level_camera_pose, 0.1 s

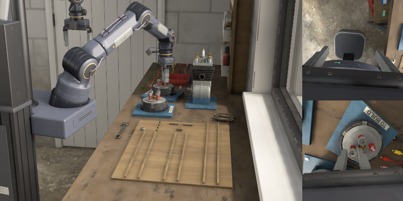R 73 570 2078, 0 100 0, -29 0 96, 25. L -347 377 1996, 0 100 0, 94 0 -33, 110. Base. Camera 668, 0 31 95, 100 0 0
R518642770500600500471500596025 L413594749500600500594500467110 B500500500

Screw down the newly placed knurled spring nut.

R518643770500600500438500578025
